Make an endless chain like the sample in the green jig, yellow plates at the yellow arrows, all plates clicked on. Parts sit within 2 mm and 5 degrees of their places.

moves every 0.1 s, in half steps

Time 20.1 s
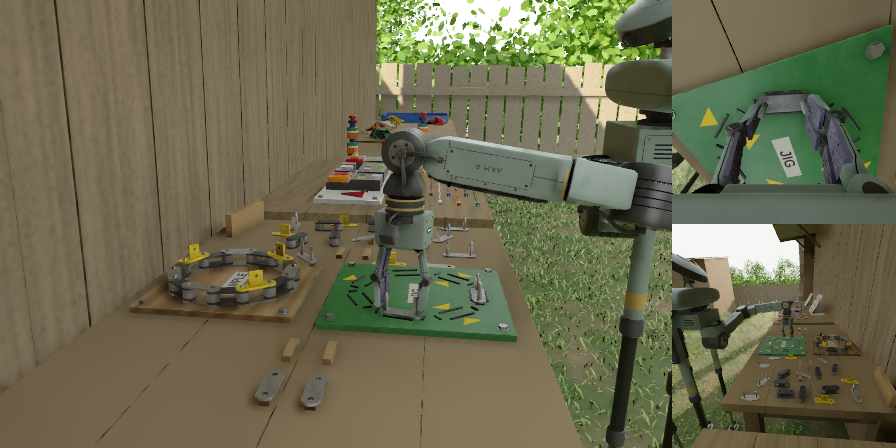C514 R530590484500600500410500543057e617543464

hold
R500502500
hold
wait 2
R500500500500500500512
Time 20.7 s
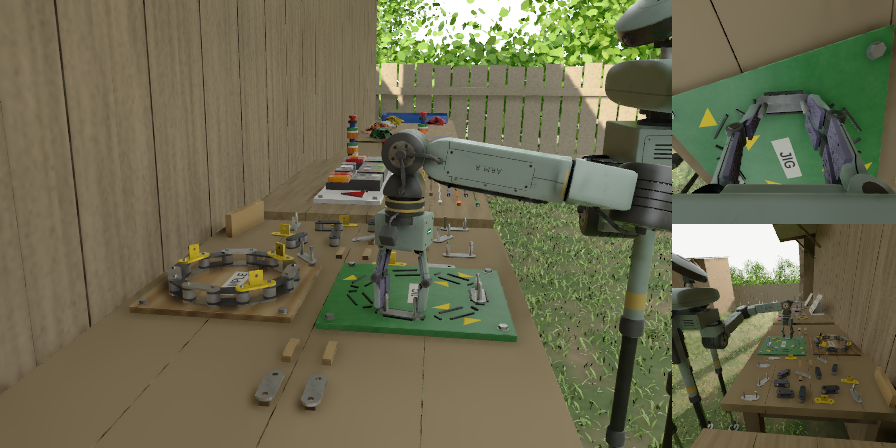C514 R530590484500600500410500543057e617543464

hold
hold
hold
hold
hold
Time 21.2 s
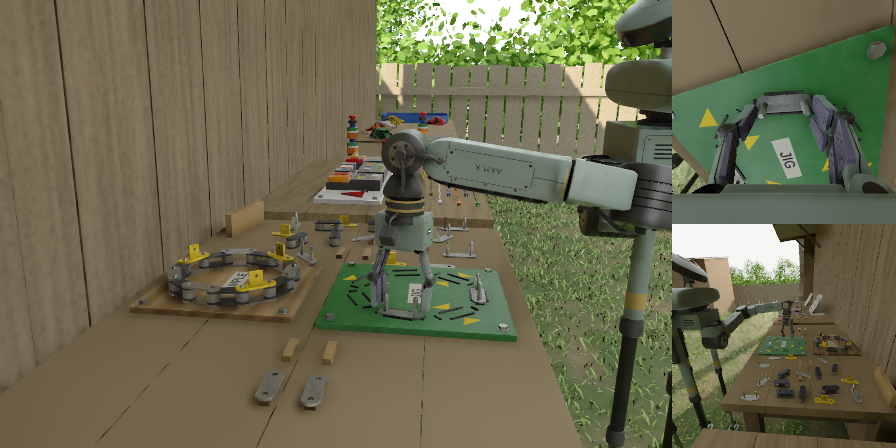C514 R530590484500600500410500543070e617543464

R500478500
R500454504500502500500
R492428515500508500500
R485416531500514500500
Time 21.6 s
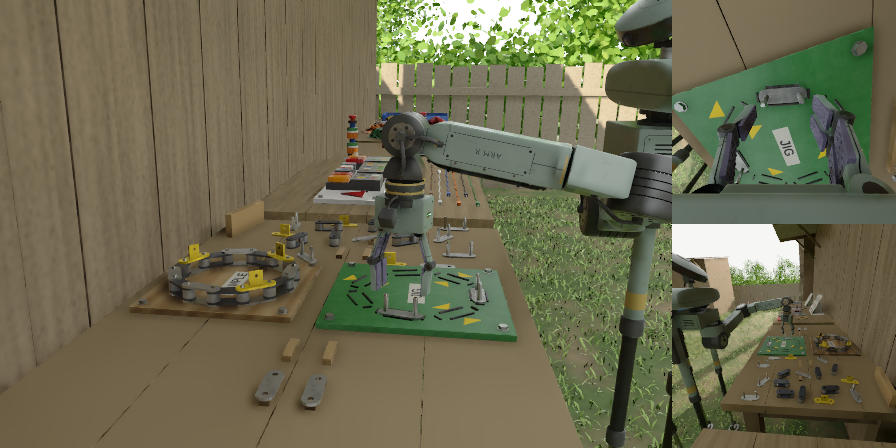C514 R530581485500600500411500546070e616538466

R470432559500518500500
R457456588500522500500
R448482603500522500500
R445496607500522500500
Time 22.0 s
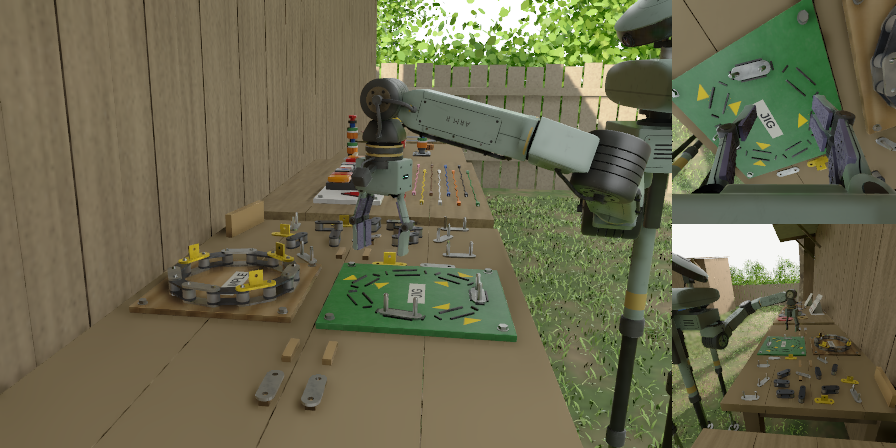C514 R521570502500600500419500559070e604533474

R445500607500522500500
R447500605500520500500
R449500606500520500500
R447500607500522502500
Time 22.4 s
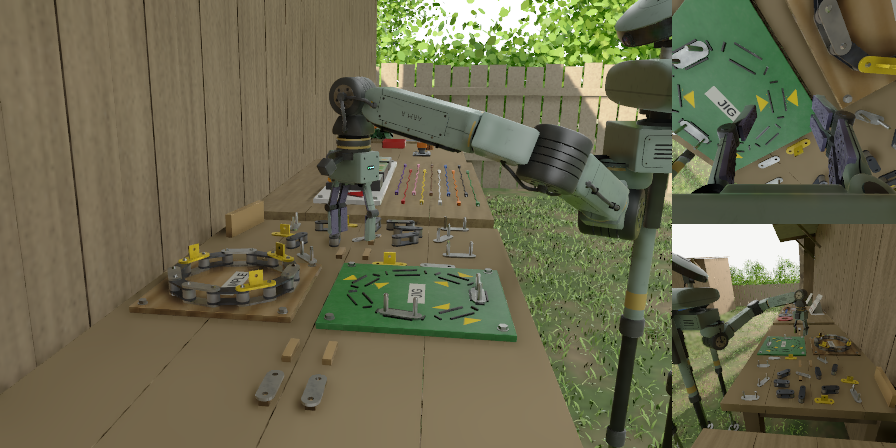C514 R509570526501600500430501571070e587532486

R448502603500522502500
R447500605500522502500
R447500605500520502500
R447502605502520502500
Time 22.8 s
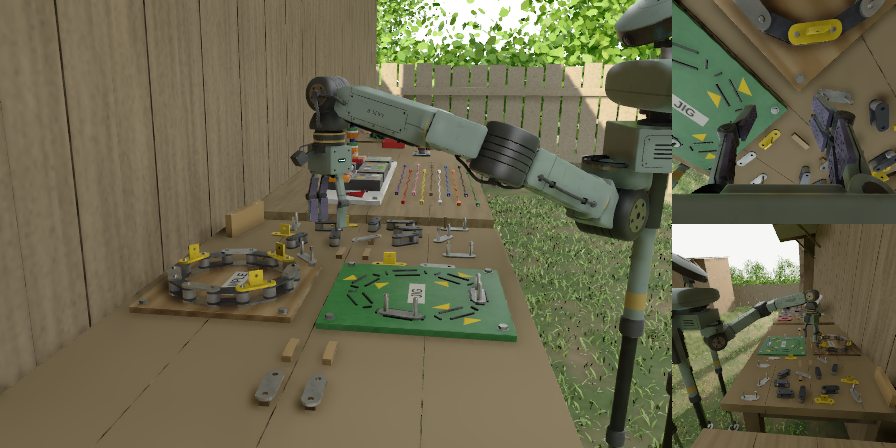C514 R497570549500600499442501581070e572532504

R448516601502522500500
R453534594500522500500
R468552563500518502500
R483560532500514502500
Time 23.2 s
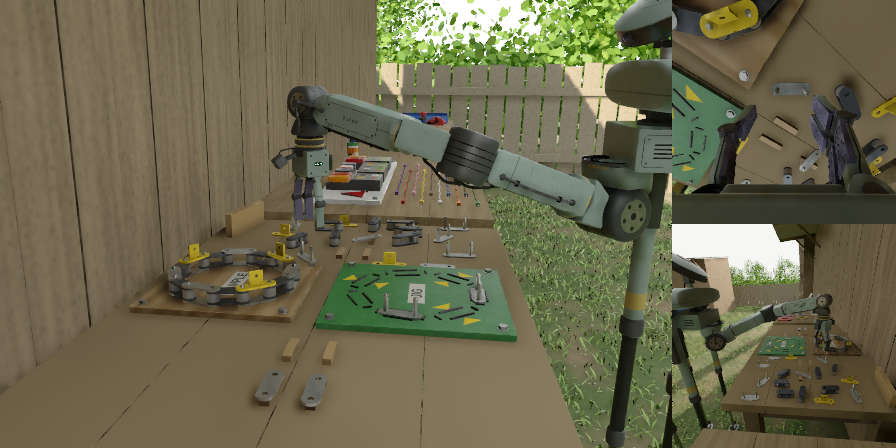C514 R488577569501600500456501590070e562537522

R493550509
R498532504502502502500
R500518498
R500510496
